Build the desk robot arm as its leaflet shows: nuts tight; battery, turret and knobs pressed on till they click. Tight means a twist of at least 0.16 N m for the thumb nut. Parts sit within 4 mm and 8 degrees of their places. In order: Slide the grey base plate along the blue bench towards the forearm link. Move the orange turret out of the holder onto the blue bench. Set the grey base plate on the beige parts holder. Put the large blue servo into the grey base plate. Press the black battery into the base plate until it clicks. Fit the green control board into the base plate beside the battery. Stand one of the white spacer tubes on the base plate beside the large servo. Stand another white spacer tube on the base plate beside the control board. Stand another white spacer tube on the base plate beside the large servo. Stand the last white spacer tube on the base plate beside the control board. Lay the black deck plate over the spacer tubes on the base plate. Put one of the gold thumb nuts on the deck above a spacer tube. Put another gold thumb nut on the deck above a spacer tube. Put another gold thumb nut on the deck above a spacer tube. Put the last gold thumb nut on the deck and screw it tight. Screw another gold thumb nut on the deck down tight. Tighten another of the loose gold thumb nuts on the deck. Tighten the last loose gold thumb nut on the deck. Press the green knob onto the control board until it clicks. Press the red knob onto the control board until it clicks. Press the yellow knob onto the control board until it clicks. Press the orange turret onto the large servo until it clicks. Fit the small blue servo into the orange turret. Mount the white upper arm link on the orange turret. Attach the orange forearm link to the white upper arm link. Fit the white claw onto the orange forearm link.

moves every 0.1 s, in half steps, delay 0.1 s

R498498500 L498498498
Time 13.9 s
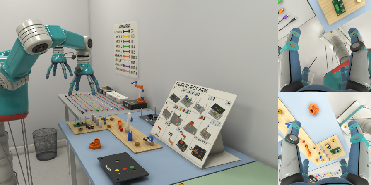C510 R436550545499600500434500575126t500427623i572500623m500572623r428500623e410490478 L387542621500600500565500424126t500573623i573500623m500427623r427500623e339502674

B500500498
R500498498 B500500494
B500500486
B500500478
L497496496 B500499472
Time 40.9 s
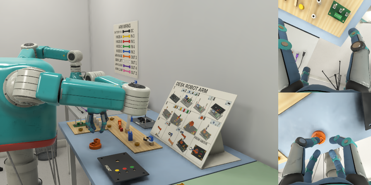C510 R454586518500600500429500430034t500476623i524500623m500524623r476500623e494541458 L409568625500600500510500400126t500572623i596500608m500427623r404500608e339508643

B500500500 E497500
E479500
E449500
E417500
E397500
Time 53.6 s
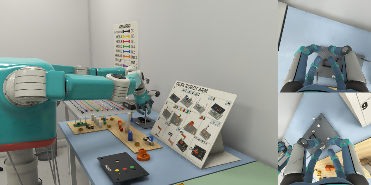C510 R507585588525588540416540464025t500481623i519500623m500520623r481500623e476538496 L509587636539590518592463488026t500520623i519500623m500481623r480500623e416539623

R498500499
hold
hold
R494506499 L498506499498500499500
R492516498 L496518498
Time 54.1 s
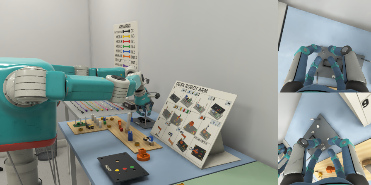C510 R508587588525588540415540466025t500481623i519500623m500520623r481500623e476539496 L509587636539590518592463488026t500520623i519500623m500481623r480500623e415539623

R492528498500498500500 L497530496
R492534498 L497534496
R495534497 L497534496
R496526498t500504500i496500500m500496500r505500500 L498528499t500495500i496500500m500504500r504500500
R498518499t500505500i495500500m500495500 L498518499i495500500m500505500r505500500
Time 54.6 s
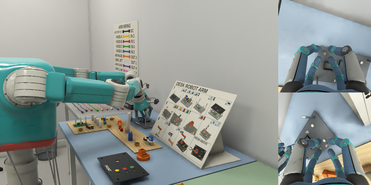C510 R506595587525588540415540465025t500481623i519500623m500520623r481500623e475543495 L509595635539590517592462489026t500520623i519500623m500481623r480500623e415543622

R498512499i495500500m500495500r506500500 L498512499t500494500i495500500m500505500r505500500
Rt500505500i495500500m500494500r506500500 Lt500494500i495500500m500505500r505500500
Rt500505500i495500500m500494500r506500500 Lt500495500i495500500m500505500r505500500
Ri495500500m500494500r506500500 Lt500494500i495500500m500505500r505500500
Rt500505500i494500499m500494499r506500499 Lt500494500i494500500m500506500r505500500
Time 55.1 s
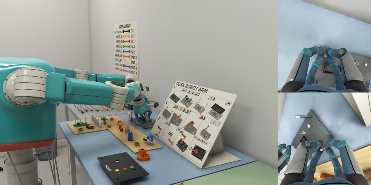C510 R506598587525588540415540465012t500488623i513500623m500513624r488500624e475545496 L509599635539590517592462489011t500512623i513500623m500487623r487500623e415545621

Rt500505500i494500499m500494499r506500499 Lt500494500i494500500m500506500r506500500
Rt500500499i495500500m500494500r506500500 L498496499500498500500t500500499i494500499m500506499r506500499
Rt500505497i493500496m500492496r509500495 Li495500499m500501499r504500499
Rt500516490i479500485m500478484r523500484 Lt500487492i485500490m500516490r515500490
R500496500t500525482i468500471m500468470r533500469 L498496499t500476485i472500478m500528478r527500478
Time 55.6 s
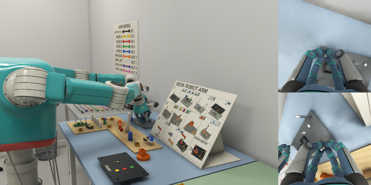C510 R506598587525588540415540465004t500490623i509500624m500508624r493500625e475545496 L509599635539590518592462489005t500510624i508500624m500491624r491500624e415545621

R500484500t500526480i467500469m500467468r534500466 L498484499t500471478i465500466m500536467r535500467
R498468499501498498500i468500471m500467469r534500467 L498468499m500534469r534500469
R496446498m500468470 L498446499t500473479i466500468
R493432496 L493432496
R469426490500502500500 L472428489498502499500
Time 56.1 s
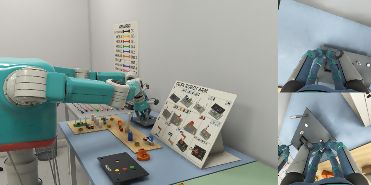C510 R506593587525588540416540464000t500492622i507500622m500506622r494500623e476542495 L509594635539591517592463490000t500506623i506500623m500493622r493500622e415543622

R443434483496502500500 L446438482496502500500
R422452476493502501500 L425454476496502500500
R412470473490502502500 L413468472494502499500
R409478472490502502500 L410478470493502501500
R406480472490502502500 L410480470493502501500
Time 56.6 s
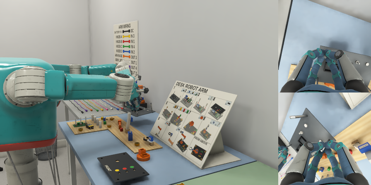C510 R491580582525590535415538464000t500492622i507500622m500505622r494500623e480536491 L494580630539591514592462490000t500506623i506500623m500493622r493500622e401538635

R406480468490502502500 L409480467493502501500
R407482466490500502500i468499471m500469472r533499467e494504508 L410480465491502500500
R410484461488502501500e493502510 L413484458493502501500
R414488454488502501500 L420486450493504501500
R425490442487502500500 L428490439493504501500
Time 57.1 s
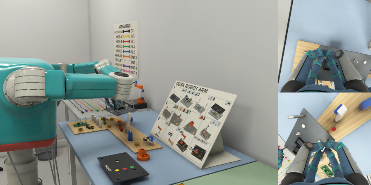C510 R467576573525593526414534462000t500492622i507500622m500505622r495500622e480535492 L470577621539592507592461491000t500506623i506500623m500493622r493500622e382536644

R435494431486502501500i468499471r533499469e506488494 L437492428493502501500
R448500423486502501500e516464483 L450498419493502501500
R460504417486504501500e518458480 L463502412
R472508412486504501500i467499470m500470473r532499469e522458471 L475508407496502500500
R480510410486502501500e521472468 L485508406
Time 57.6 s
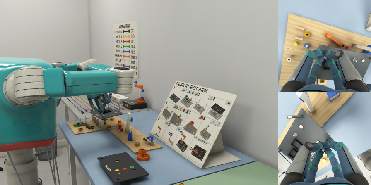C510 R451576554526596513413529460000t500493622i508500622m500505621r495500622e482529489 L455577602539592502592461491000t500506623i506500623m500493622r493500622e377537645

R485512408483502502500i467499470r532499469e519478469 L486510404497502501500
R485512408485502503500i467499470r532499470e517476468 L488508403497502501500
R485512408490502502500i466499469r532499469e521484461 L488510403
R485514408493502501500i466499469r532499470 L489512406498502499500
R487526418i466498469m501470474r532498470 L489522415
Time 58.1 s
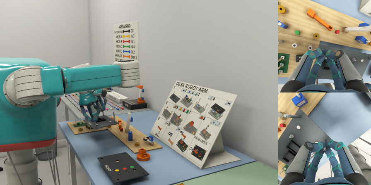C510 R448580529525597501412523458000t500493622i508500622m500505621r496500622e488522480 L451581577539592499592462491000t500506623i506500623m500493622r493500622e394544638

R488538433i466498469m501470474r531498470 L490536429498500499500
R492550460500502500500i466498469m501471475r531498470 L496548457
R497554485i465498469m501471475r531498470 L498550483
R496542498t500523482i465498468m501471474r532500469 L497540496
R497524501i465498467m501470474 L498524499
